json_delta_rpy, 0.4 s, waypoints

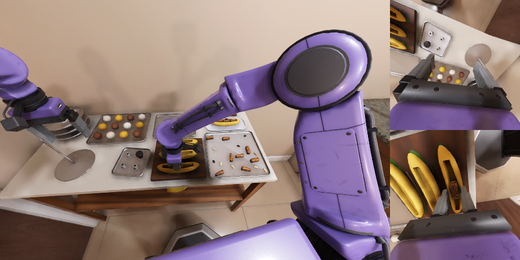R 405 -2 76, 0 0 -100, -99 16 0, 29. L 480 320 265, 0 0 -100, 0 100 0, 94. Base. Camera 127 -17 591, 65 -15 -74, -22 -98 0

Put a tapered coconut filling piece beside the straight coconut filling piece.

{"right": {"position": {"x": -11.0, "y": -48.8, "z": 10.0}, "rotation": {"roll": 0.0, "pitch": 0.0, "yaw": 5.7}}, "left": {"position": {"x": 0.4, "y": -1.0, "z": 0.5}}, "base": {"forward": -0.5, "left": 0.0, "turn_left": 0.0}}
